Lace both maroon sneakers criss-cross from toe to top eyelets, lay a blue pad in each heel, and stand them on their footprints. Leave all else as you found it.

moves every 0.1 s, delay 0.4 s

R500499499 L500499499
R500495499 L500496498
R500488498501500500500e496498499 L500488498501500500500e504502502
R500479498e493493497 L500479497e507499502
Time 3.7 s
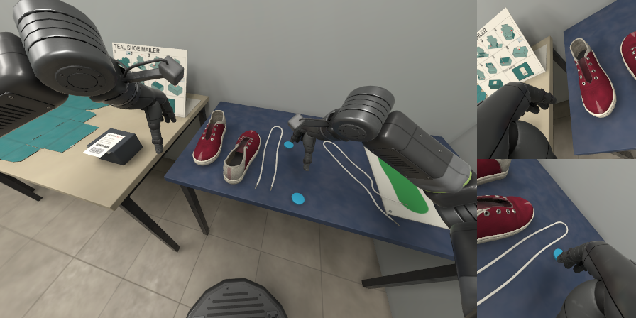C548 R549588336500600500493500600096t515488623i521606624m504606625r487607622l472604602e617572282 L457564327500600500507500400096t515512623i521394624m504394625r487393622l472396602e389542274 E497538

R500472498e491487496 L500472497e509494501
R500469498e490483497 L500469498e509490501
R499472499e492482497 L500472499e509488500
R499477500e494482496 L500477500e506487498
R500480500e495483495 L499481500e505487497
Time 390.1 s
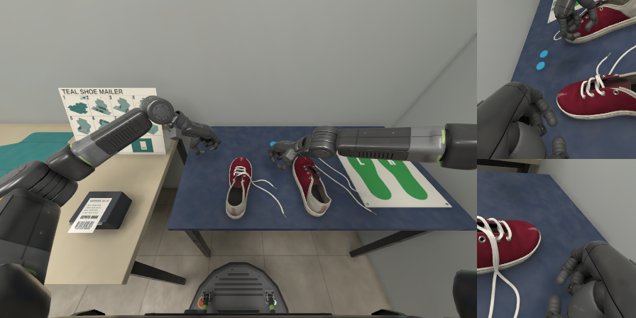C549 R538624349489599495446498584006t517532606i518562608m506544574r490540566l479539560e616544290 L472611351504600492412500452005t518468607i518438608m506457574r490460566l479461560e396575289 E500546

R499493503500482499500
R499495502500486499500
R499495502501491499500
R500497501501493499500
R500497500500495500500
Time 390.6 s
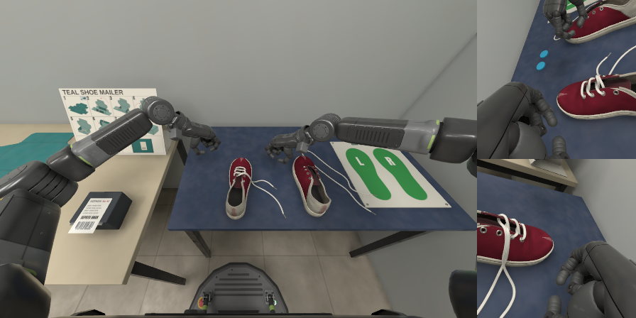C549 R538621353494599492420499560006t517532606i518562608m506544574r490540566l479539560e614547292 L472611351504600493412500452005t518468607i518438608m506457574r490460566l479461560e396575289 E500546

hold
hold
hold
R501500493498496500500 L505501500497500498500
R502501486496491500500 L511503501494500497500
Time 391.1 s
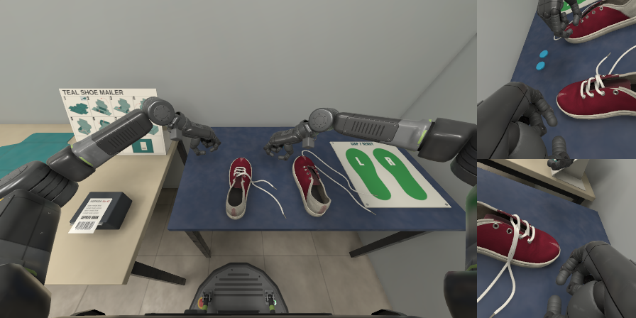C549 R538619354496600492411500545006t517532606i518562608m506544574r490540566l479539560e613550294 L473611351504600492412500452005t518468607i518438608m506457574r490460566l479461560e396575289 E500546

R503503479493487501500 L516505503491499495500
R504503475492484501500 L517505503490499495500
R504503473491482501500 L514505502491500495500
R504503472490481501500 L511503501494500497500
R503504471490481501500e495506505 L506501500497500498500
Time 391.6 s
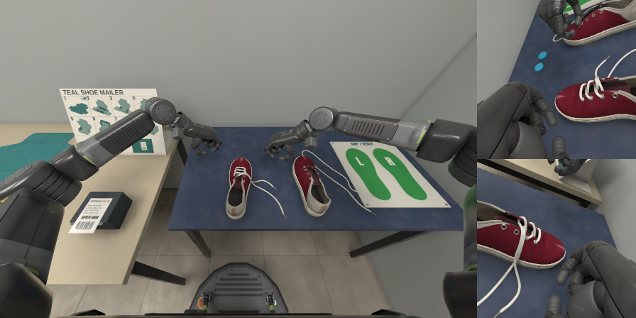C549 R538620351497599489408501540006t517532606i518562608m506544574r490540566l479539560e613552294 L475612351506599489412500452005t518468607i518438608m506457574r490460566l479461560e398576291 E500546

R503503472490482501500e494505506
R503504472490482501500e493506506
R503507471490482501500e493508505
R503517470491482501500e492512506
R503529469492484501500e492518506
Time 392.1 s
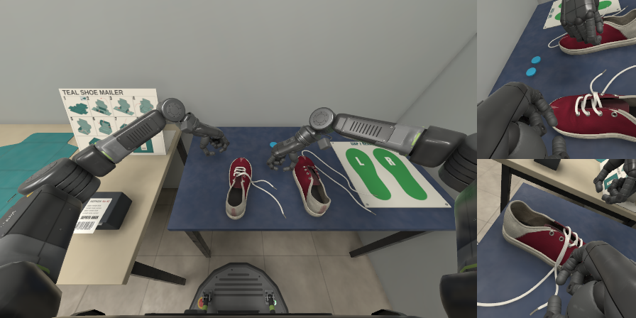C549 R540622338501596473401504510006t517532606i518562608m506544574r490540566l479539560e612556294 L481614352513596476413500451005t518468607i518438608m506457574r490460566l479461560e404579294 E500546

R503541475494489501500e493523503
R503548481e494525501
R502544487
R501533490 L500500499
R500518495
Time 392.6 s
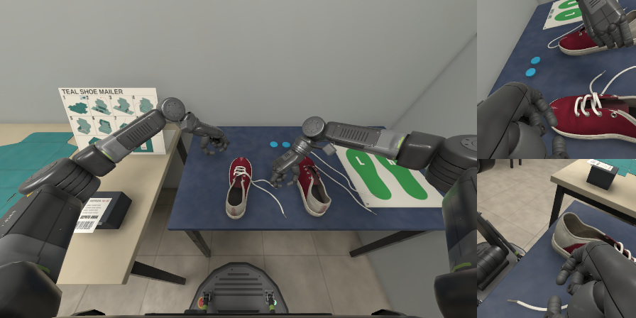C549 R543628323510591460402501479006t517532606i518562608m506544574r490540566l479539560e609560296 L481613352513596476413500452005t518468607i518438608m506457574r490460566l479461560e404578294 E500546

hold
hold
hold
hold
hold
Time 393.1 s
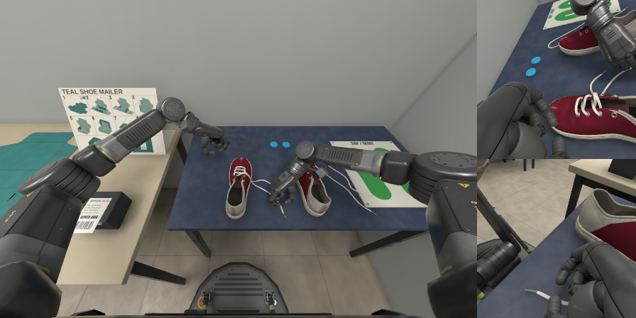C549 R544647316511590458403500475006t517532606i518562608m506544574r490540566l479539560e607570296 L481614352513596476413500452005t518468607i518438608m506457574r490460566l479461560e404578294 E500546

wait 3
R500507499500499500500
R501514499
R500516499
R500510500
R499505499
hold
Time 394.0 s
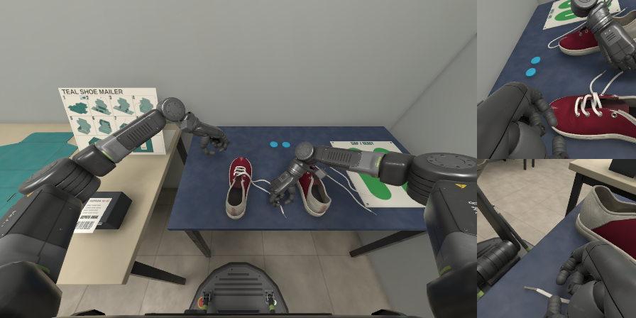C549 R544649317511590458403500474006t517532606i518562608m506544574r490540566l479539560e607571296 L481614352513596476413500452005t518468607i518438608m506457574r490460566l479461560e404579295 E500546

hold
Rt500502500i500498500
Rt500505500i500495500
hold
Ri501495500
Ri501495500
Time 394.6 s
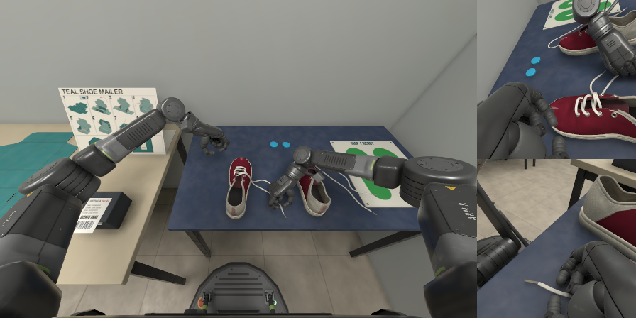C549 R544653317511590458403500474006t517532606i518562607m506544574r490540566l479539560e606574296 L481614352513596476413500452005t518468607i518438608m506457574r490460566l479461560e404579294 E500546

Ri501495500
Rt500501500i500495500
Rt500502500
Rt500503500i500496499
Rt500504500i501495499
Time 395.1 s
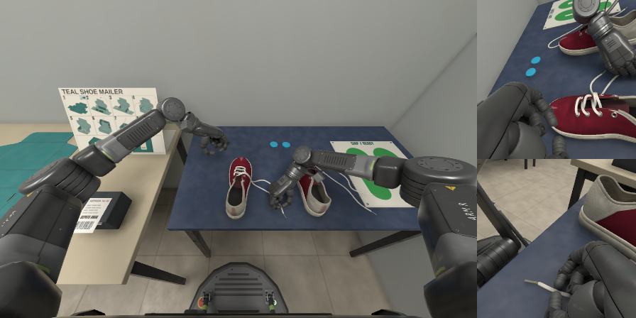C549 R544653317511590458403500474000t518537606i519555608m506544574r490540566l479539560e606574296 L481614352513596476413500452005t518468607i518438608m506457574r490460566l479461560e404579294 E500546

Rt500504500
Rt500502500i500499499
Rt500503498i500497497r500500499
Rt500505497i501495496m500500497r500500497l500500498
R500493499l501500497
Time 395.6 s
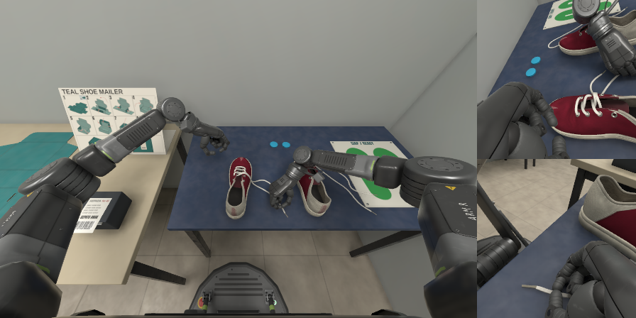C549 R544653317511590458403500474000t518539607i519551609m506544574r490540566l479539560e606574296 L481614352513596476413500452005t518468607i518438608m506457574r490460566l479461560e404579294 E500546

R500480500500502499500m500500497r500500497e506487499
R499473501501507499500t500504498i501495497m500500497r500500497l501501497e511481496
R497476502502513498500t500503499i500496498m500500497r500500497
R497482503503518498500m500500497r500501498l500501498
R496486503504520497500t500503498
R496488503504520497500
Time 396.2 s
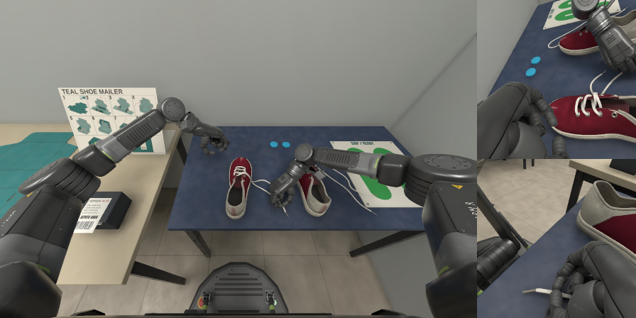C549 R544648317511590458403501476000t518539607i519552608m506544571r490540563l479539557e607572296 L481614352513596476413500452005t518468607i518438608m506457574r490460566l479461560e404579294 E500546

R496489503504519498500
R497490503504519498500m500500501
R497489503504520498500e512484490
R496489503504520497500e510484491
R496489503504520497500e508484492
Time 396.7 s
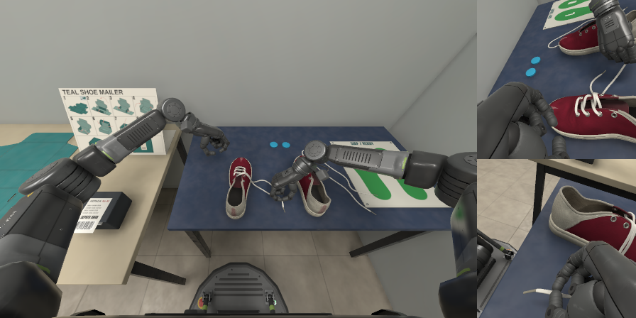C549 R542641319502592461400506507000t518539607i519551609m506544567r490541560l479540554e615565291 L481614352513596476413500452005t518468607i518438608m506457574r490460566l479461560e404579295 E500546

R496489503504520497500e506485493
R496490503504520498500e505482495
R496489503504519498500e502483497
R495489503503520497500e502487497
R496489503503520497500e503491496
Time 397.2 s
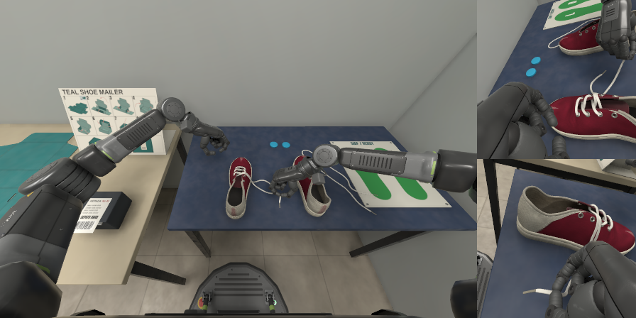C549 R540636321494595468409508541000t518539607i519551609m506544568r490541560l479540554e621558286 L481614352513596476413500452005t518468607i518438608m506457574r490460566l479461560e404579295 E500546

R496490502504520497500e502496497
R496490503504520497500
R495488504504520497500
R495490504504520497500
R494489504504520497500
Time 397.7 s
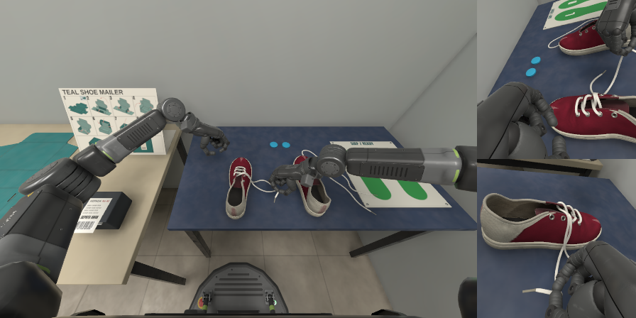C549 R538632323489597477428508569000t518539607i519551609m506544568r490541560l479540554e623550283 L481614352513596476413500452005t518468607i518438608m506457574r490460566l479461560e404578295 E500546

R494489505504520498500
R493489506504521498500
R491490508504521498500
R488491510504520497500e481502522
R483494516503517497500e472499528
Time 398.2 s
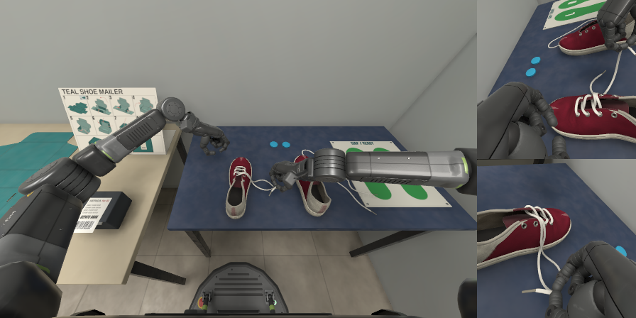C549 R535626326488598487455506589000t518539607i519551609m506544568r490541560l479540554e623551283 L481614352513596476413500452005t518468607i518438608m506457574r490460566l479461560e404579295 E500546

R474498526503513498500e464500533
R471502530502508499500
R474503527501504499500
R483502518
R492501507 L500498499
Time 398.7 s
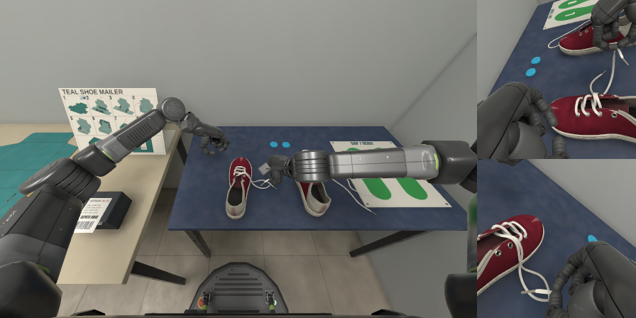C549 R529623332489599497487501599000t518539607i519551609m506544568r490541560l479540554e615553292 L481614353513596476413500452005t518468607i518438608m506457574r490460566l479461560e404579295 E500546

hold
hold
R500499499
R500499500
R499499500500501499500
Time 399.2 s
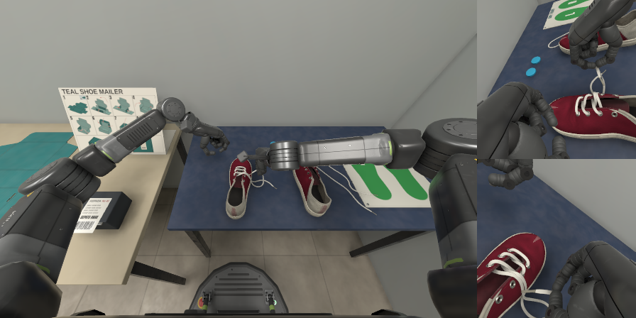C549 R520624342490599499492500600000t518539607i519551609m506544568r490541560l479540554e602555302 L481614352514596476413500452005t518468607i518438608m506457574r490460566l479461560e405579294 E500546

R498499500500504496500
R496499500500506493500
R494499501500507492500
R494499501500507492500
R496499501500506493500
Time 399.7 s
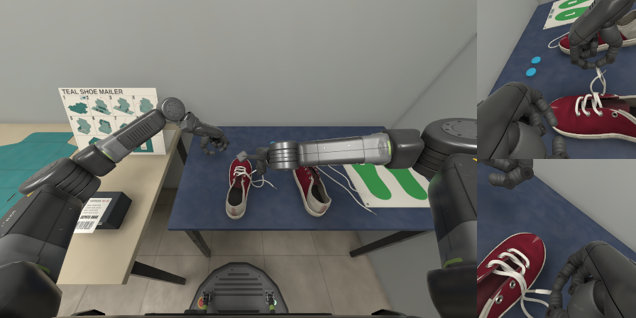C549 R520624342491600499493500600000t518539607i519551609m506544568r490541560l479540554e602555302 L481614352513596476413500452005t518468607i518438608m506457574r490460566l479461560e404579295 E500546

R498498500501504495500
hold
hold
hold
hold
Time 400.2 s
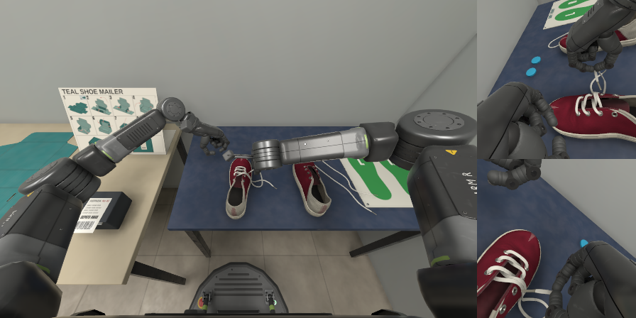C549 R518625343503600499504500600000t518539607i519551609m506544568r490541560l479540554e592554307 L481614352514596476413500452005t518468607i518438608m506457574r490460566l479461560e405578294 E500546

R499501499
R499503498
R499503498
hold
hold
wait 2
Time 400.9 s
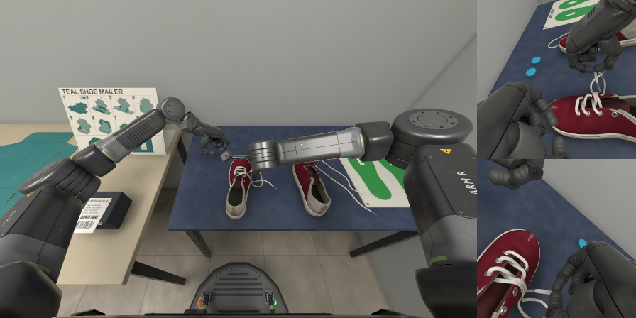C549 R517625343504600500505500600000t518539607i519551609m506544568r490541560l479540554e590554308 L481614352514596476413500452005t518468607i518438608m506457574r490460566l479461560e405579294 E500546

R499500498e497497501
R497501497
R495501497
R496502498
R497501498
hold
R500499499
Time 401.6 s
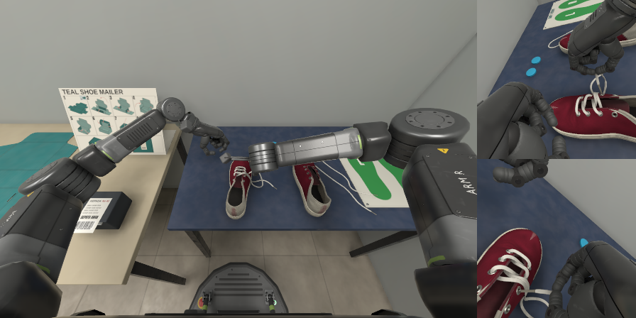C549 R517626342504600500505500600000t518539607i519551609m506544568r490541560l479540554e589554308 L481614353514596476413500452005t518468607i518438608m506457574r490460566l479461560e404579294 E500546

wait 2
R498500498500499499500
R496501498
R495503498499499503500
R497505498497499509500
R498506499496498512500
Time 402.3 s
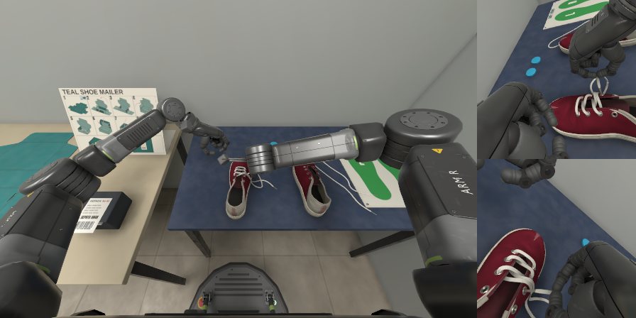C549 R515627342504600500505500600000t518539607i519551609m506544568r490541560l479540554e588554309 L481614352514596476413500452005t518468607i518438608m506457574r490460566l479461560e405579295 E500546

R498505499496496512500
R496504499499493507500
R495503499503489502500
R494502498508487499500
R495501497512486498500e502500499
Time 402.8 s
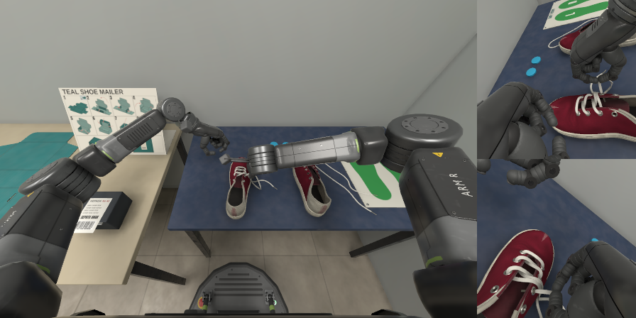C549 R513629341496600497502504600000t518539607i519551609m506544568r490541560l479540554e591557307 L481614352514596476413500452005t518468607i518438608m506457574r490460566l479461560e405579294 E500546

R496500497513486498500e502500499
R497499498513487498500
R498499498511490499500
R498500498508493500500
R499500498504496500500
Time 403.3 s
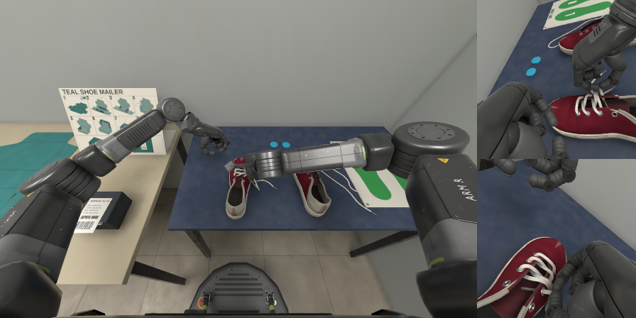C549 R510631341492600502484496599000t518539607i519551609m506544568r490541560l479540554e594559306 L481614352514596476413500452005t518468607i518438608m506457574r490460566l479461560e405579294 E500546

hold
hold
hold
Rt500503499i501498498r500501501l500500501
Rt500499499i500503499m500500502r500500502l500500502
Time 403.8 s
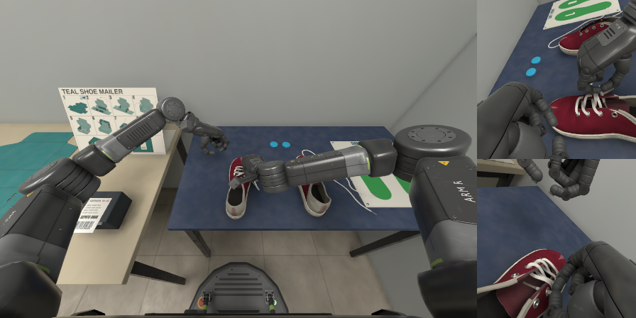C549 R509631341492598517468481593000t518539607i519551609m506544568r490541560l479540554e596561305 L481614352514596476413500452005t518468607i518438608m506457574r490460566l479461560e404578295 E500546

Rt500495499i499508499r500498503l500500503
Rt500493500i499510499m500500502r500498503l500500503
Ri499508500m500500502r500499503
Rm500500502
R502494499m500500502l500499501
R506486498m500500502r500501501
R511480500500496499500m500500502
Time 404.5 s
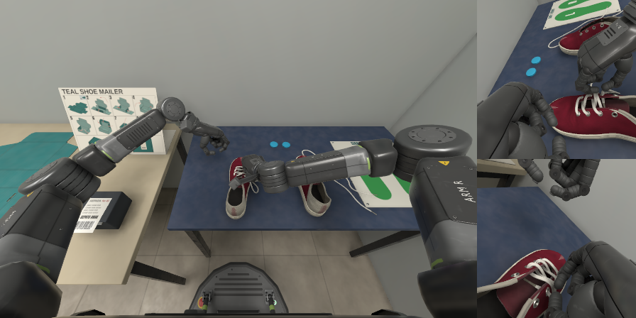C549 R509631341492598517468481593001t518535606i519558607m506544570r491539563l479540557e596561305 L481614352514596476413500452005t518468607i518438608m506457574r490460566l479461560e404578294 E500546

R515480502498490499500l500500501
R517482505496485498500
R517485506495483498500e518470487
R516486507495482498500
R516487507495481498500
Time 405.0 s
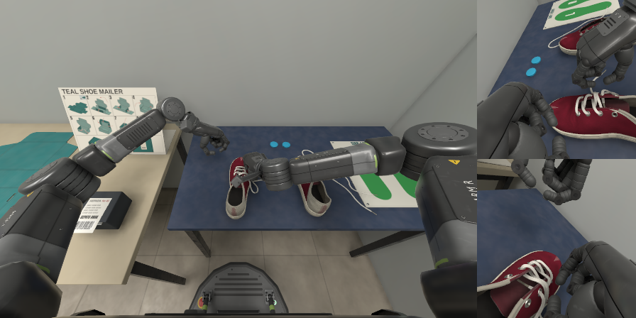C549 R511627341492598517467481592006t518532606i518562608m506544573r491540566l478539559e599558303 L481614352514596476413500452005t518468607i518438608m506457574r490460566l479461560e405578294 E500546

R516487507495481498500
R516486507495482498500e501468492
R515486508495483499500e500477494 L501498498501500501500
R514487508496484499500e504494495 L501496496503500502500
R513487507496484499500e508509496 L503493494506500503500
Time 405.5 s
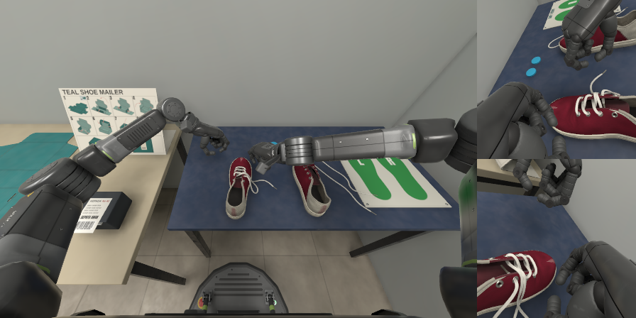C549 R519620344492599507441489580006t518532607i518562608m506544574r491540566l478539560e607544298 L481614353513596476413500452005t518468607i518438608m506457574r490460566l479461560e404579295 E500546

R513489504496483498500 L504493491509500505500
R512489503496484499500 L505492490510500505500
R509492502497488499500 L503493491508500504500
R505495501498493500500 L502494494506500503500
R501497500499496500500 L501497496
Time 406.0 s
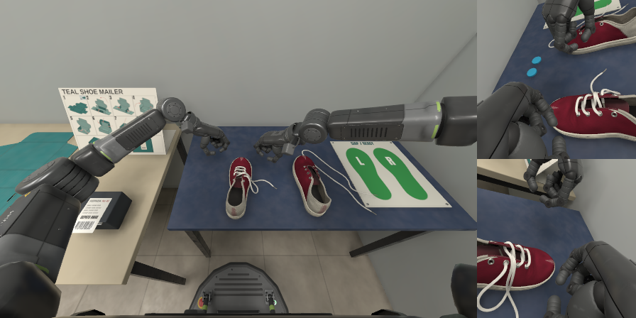C549 R527614348494600498421496561006t518532607i518562608m506544574r491540566l478539560e609536294 L482613352511597480413500452005t518468607i518438608m506457574r490460566l479461560e403578294 E500546

L500499498
hold
hold
L500499498500499500500t500499500
L502501497501496501500t500498499i500501499
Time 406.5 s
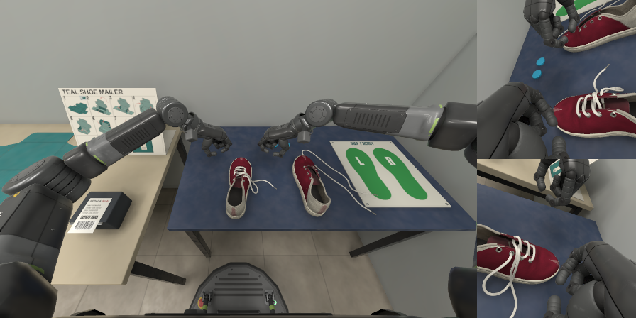C549 R531610350496600493411499546006t518532607i518562608m506544574r491540566l478539560e611542294 L483610349504600492413500451005t518468607i518438608m506457574r490460566l479461560e401576293 E500546

L505503496501492502500t500496498i500503499m500500497r500500498l500500498
L508505494500487502500t500499500i500501500m500499500r499500500l500500499
L511506492500484502500t500498499i500502499m500500498r500500499l500500499
L513508490501482503500t500498499i500502499m500500497r500500497l500500497e504500503
L513508490501481503500t500501501i500500501m500500501r500500501l500500501e506500505
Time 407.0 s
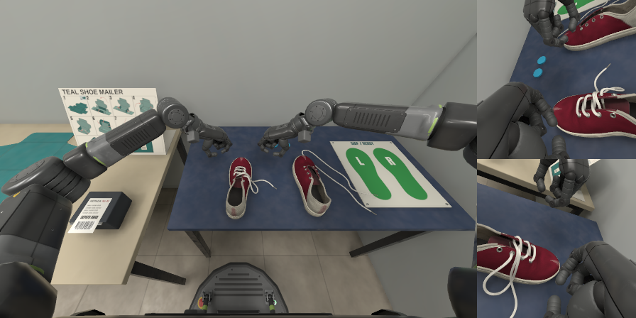C549 R531610350496600492411500545006t518532607i518562608m506544574r491540566l478539560e611542294 L483611348504600492414499448004t518467606i518439607m506457574r490460566l479461560e401576293 E500546

L513507491501481503500t500501500i500501500m500500502r500500501l500500501
L512507491501481503500t500502501i500499501r500500502
L512507491501480503500r500500501l501500501
L513508490501480502500m500500501
L513508491501481502500
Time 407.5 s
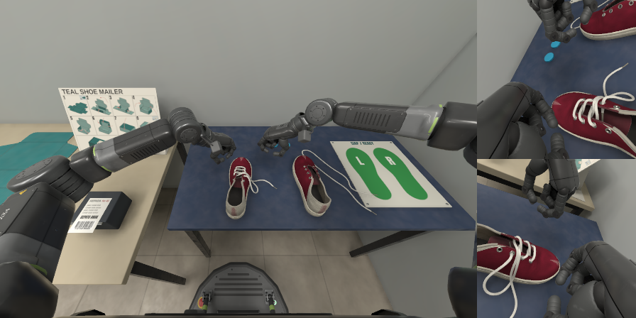C549 R531610350496600492411500545006t518532607i518562608m506544574r491540566l478539560e611542294 L489615345501600494433496426001t518465606i518441607m506457572r490460564l478461558e402576294 E500546

L513508491500481503500
L512508491500481503500
L512508491501481503500
L511512491501482503500
L509516492501484503500
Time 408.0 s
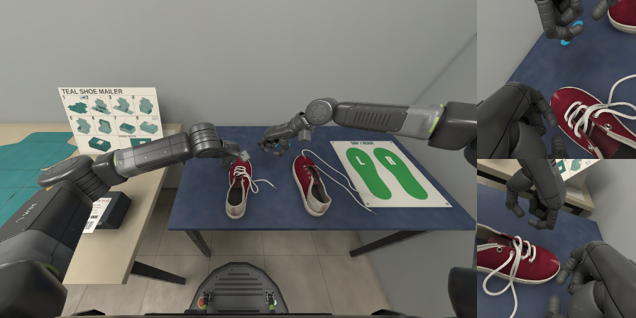C549 R531610350496600492411500545006t518532607i518562608m506544574r491540566l478539560e611542294 L495619341499600495461495408002t518466606i518440608m506457574r490460566l479461560e410580297 E500546

L505521493500490502500e514510500
L501521496e504508497
L499514498
hold
hold
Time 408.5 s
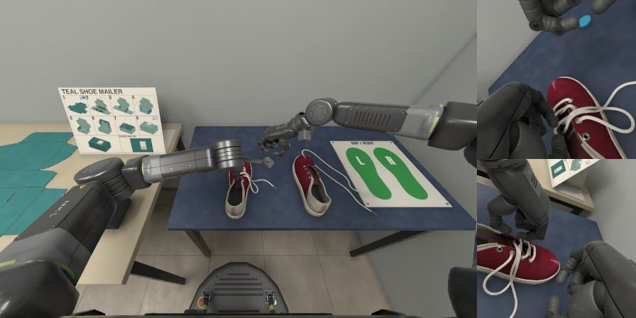C549 R531610350496600492411500545006t518532607i518562608m506544574r491540566l478539560e611542294 L501626337495600495491494401002t518466606i518440608m506457574r490460566l479461560e422585301 E500546

L499499499
hold
L499501499
L499504499
L499507499501499499500
L499507499
L499506499
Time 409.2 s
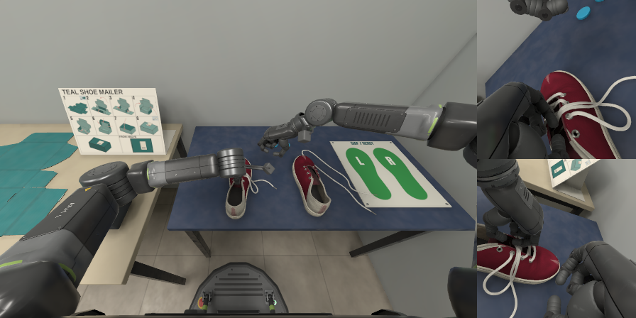C549 R531610350496600492411500545006t518532607i518562608m506544574r491540566l478539560e611542294 L501631337495600494492494401002t518466606i518440608m506457574r490460566l479461560e423587300 E500546

L499504501
L499504502
L500504502
L500504502i499499501
Lm500499501
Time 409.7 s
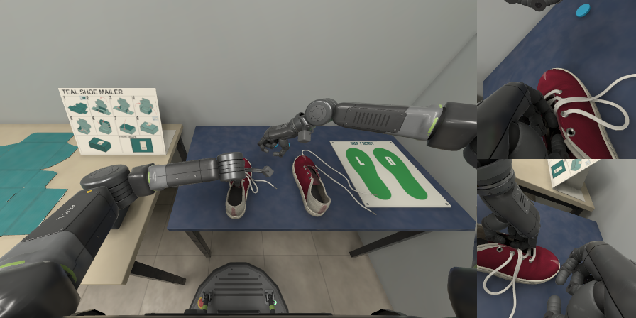C549 R531610350496600492411500545006t518532607i518562608m506544574r491540566l478539560e611542294 L501634337496600495493495400002t518466606i518440608m506457574r490460566l479461560e423589299 E500546

hold
Lm499499503
Lt500495500i501505500m499499502
hold
Li501505500
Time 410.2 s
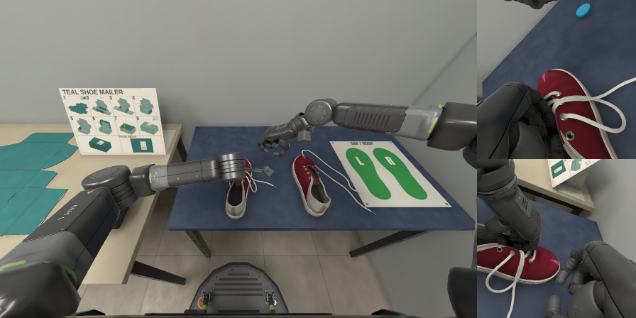C549 R531610350496600492411500545006t518532607i518562608m506544574r491540566l478539560e611542295 L501635338496600496493495400002t518466606i518440608m507457572r490460566l479461560e423590299 E500546

Li500505500m500500502
Li500505500
Lt499499500i500505499
L498500498t500497500i501505498
L498496498t500496500i501505498
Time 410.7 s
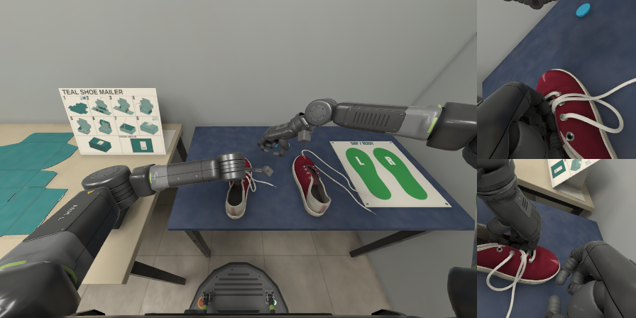C549 R531610350496600492411500545006t518532607i518562608m506544574r491540566l478539560e611542295 L501635338496600496493495400000t518461606i519445608m506457572r490460566l479461560e423590299 E500546

L498490499t500496500
L498484502t500495500
L494480503501500503500t500495499
L487480503502500509500t500494499
L480481502503499515500t500496499i500502499e502480509
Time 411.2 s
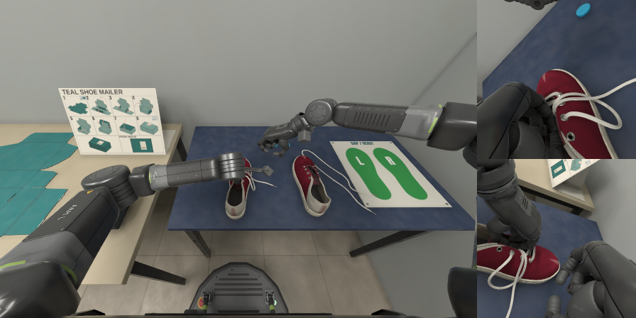C549 R531610350496600492411500545006t518532607i518562608m506544574r491540566l478539560e611542294 L501635338496600495493495400000t518460607i519449608m506457574r490460566l479461560e423589299 E500546

L476482502505499518500t501496497i501504497m500500499r500500499l500500499e503479510
L477484502505499517500t501498498i500502498m500500498r500500498l500500498e503482508
L481488501504499514500t501497498
L488492501502499508500t501497498
L494497499i501503498m500500498r500499499l500500499
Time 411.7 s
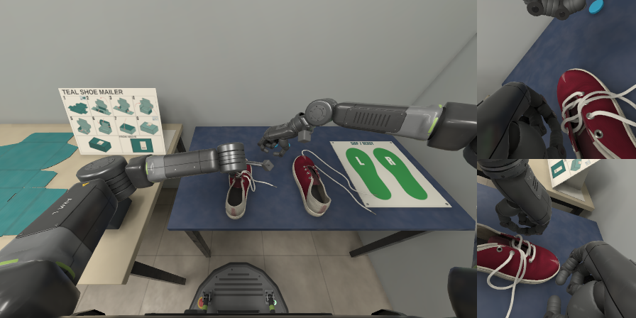C549 R531610350496600492411500545006t518532607i518562608m506544574r491540566l478539560e611542294 L494626340482598498494497400000t517458608i519448609m506457574r490460566l479461560e423584302 E500546

L497498499500500501500r500499498l500499498
Lm500500498
Lm500499498r500500498
Lt500498498i500502498r500500499
L499498500499503499500t500501499i500499499m500500501r500500501
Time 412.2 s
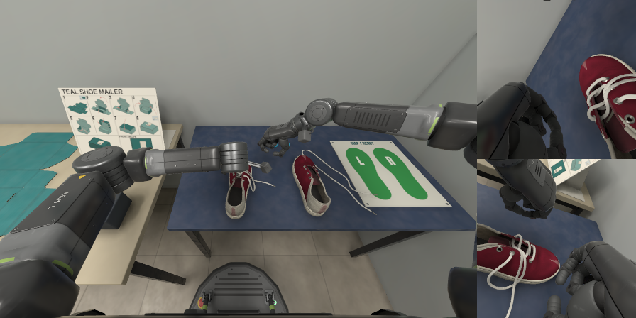C549 R531610350496600492411500545006t518532607i518562608m506544574r491540566l478539560e611542294 L487622340466594502495500400000t517459607i519448609m506457571r490460563l479461557e424578304 E500546

L498496501499507497500t500506499i499494499m500501503r500500502l500500502
L497494503498511495500t500509500i499491500m500501504
L496493504497514494500r500500502
L496493504495516494500t500504500m500500502r500500502l500500501
L496492504495518493500r500500502
L496492504495518493500l500501501
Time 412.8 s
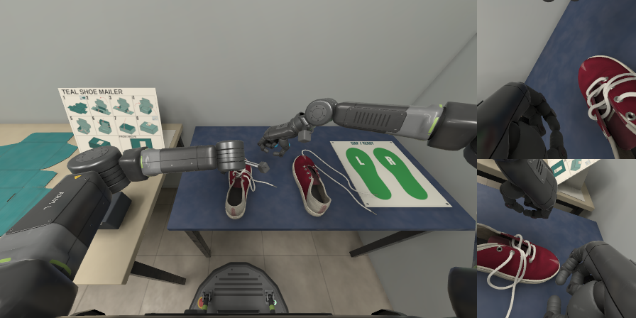C549 R531610350496600492411500545006t518532607i518562608m506544574r491540566l478539560e611542294 L487621341468595503489499401000t517462606i519444607m506457571r490459563l478460557e422577304 E500546

L495492505496517493500t500499500
L495492505496517493500e479493490
L495492505496517493500l501500501e481493491
L496492505496518493500e484493492
L496493504496518493500
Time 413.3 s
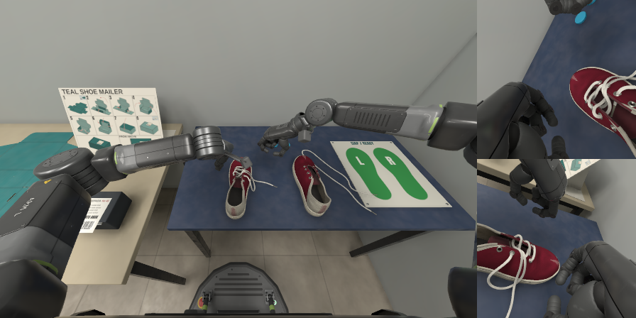C549 R531610350496600492411500545006t518532607i518562608m506544574r491540566l478539560e611542294 L486618343479598503461494408005t517467606i518438608m506457574r490459565l478460559e410575299 E500546

L496492505496517493500
L496492505495517493500
L496492505495517493500
L497492505496517493500
L497493504497515494500
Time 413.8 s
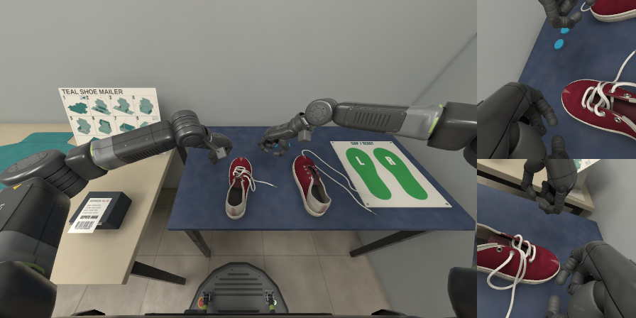C549 R531610350496600492411500545006t518532607i518562608m506544574r491540566l478539560e611542294 L484614346492600500434495425004t517467606i518438608m506457574r490459566l479461560e402572295 E500546

L498495503498512495500
L498497501498508497500
L499498500499505498500
hold
L500498499500501500500
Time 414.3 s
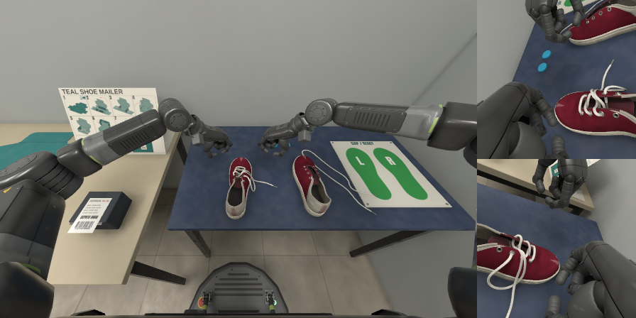C549 R531610350496600492411500545006t518532607i518562608m506544574r491540566l478539560e611542294 L483611349502600494416499446004t517467606i518438608m506457574r490459566l479461560e399572293 E500546

hold
hold
hold
R499500498499504501500
R499501497498507502500
